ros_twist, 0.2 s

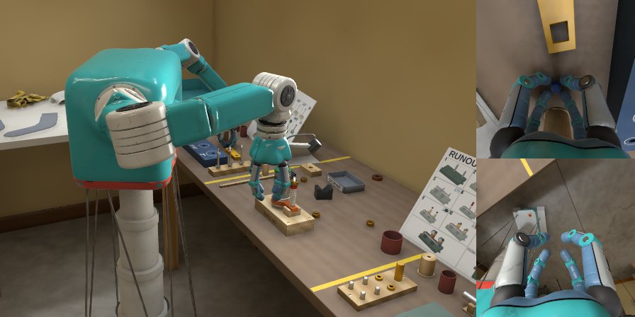R 351 -390 321, 0 1 -100, -74 -67 -1, 28, tips 0 -21 123, 21 0 123, 0 21 123, -21 0 123. L 271 713 12, 1 0 -100, -55 -84 -1, 24, tips 0 18 123, 19 0 123, 0 -19 123, -19 0 123. Base. Camera 257 -1311 771, 3 93 -38, 100 -2 3

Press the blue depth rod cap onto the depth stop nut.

right_twist: {linear: {x: 0.000, y: 0.000, z: 0.000}, angular: {x: 0.00, y: 0.00, z: 0.00}}
right_gripper: {position: 0.028}
right_thumb: {thumb_x: 0.000, thumb_y: 0.000, thumb_z: 0.000}
right_index: {index_x: 0.000, index_y: 0.000, index_z: 0.000}
right_middle: {middle_x: 0.000, middle_y: 0.000, middle_z: 0.000}
right_ring: {ring_x: 0.000, ring_y: 0.000, ring_z: 0.000}
left_twist: {linear: {x: 0.000, y: 0.000, z: 0.000}, angular: {x: 0.00, y: 0.00, z: 0.00}}
left_gripper: {position: 0.018}
left_thumb: {thumb_x: 0.000, thumb_y: -0.020, thumb_z: -0.001}
left_index: {index_x: -0.021, index_y: 0.000, index_z: -0.002}
left_middle: {middle_x: 0.000, middle_y: 0.027, middle_z: -0.001}
left_ring: {ring_x: 0.022, ring_y: 0.000, ring_z: -0.001}
cmd_vel: {linear: {x: 0.000, y: 0.000}, angular: {z: 0.00}}
